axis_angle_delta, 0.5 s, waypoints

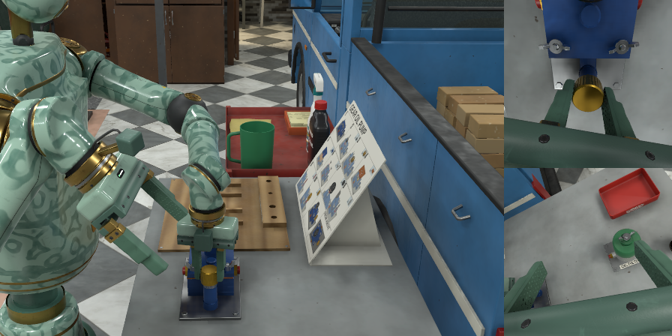R 352 -431 345, 68 -2 -73, -15 -98 -12, 110. L 394 -121 80, 1 1 -100, 98 -21 1, 34. Base. Camera 438 -1152 763, 3 91 -40, 100 -3 1

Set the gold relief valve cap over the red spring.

right position: 0.0 0.0 0.0
left position: 0.0 0.1 -0.5; rotation: 0.02 -0.02 -1.00 6.0; gripper: 0.0
